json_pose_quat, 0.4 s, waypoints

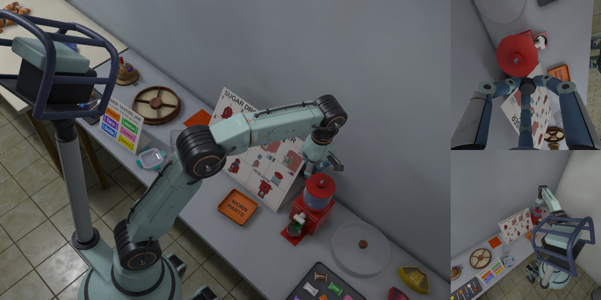R 481 -222 289, 1 -1 -100, -68 73 -1, 23, tips 0 -18 146, 19 11 146, -16 9 146. Base. Camera -220 -511 1324, 44 41 -80, 69 -72 1
{"arm": {"position": [0.481, -0.222, 0.289], "rotation": [0.002, -0.365, 0.931, -0.007], "gripper": 0.023, "thumb": [0.000, -0.018, 0.146], "index": [0.019, 0.011, 0.146], "middle": [-0.016, 0.009, 0.146]}, "base": [0.000, 0.000, 0.000]}

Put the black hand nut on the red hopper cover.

{"arm": {"position": [0.497, -0.237, 0.284], "rotation": [0.002, -0.404, 0.915, -0.010], "gripper": 0.008, "thumb": [0.000, -0.006, 0.140], "index": [0.002, 0.002, 0.137], "middle": [0.000, 0.001, 0.138]}}
